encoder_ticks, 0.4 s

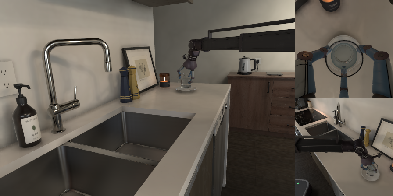R joints 87 256 256 0 -63 120, 111 -1062 1007, 2 -45 -89, -89 40 -22, 73, tips 0 -44 146, 40 23 146, -38 22 146. Torso joints 747. Camera 801 169 1232, -30 -92 -25, -95 32 -5
3034,256,256,2043,1331,3417,73,0,-44,146,40,23,146,-38,22,146,747

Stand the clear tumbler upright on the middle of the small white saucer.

3034,255,255,2042,1332,3417,58,1,-22,141,10,2,135,-14,10,139,736
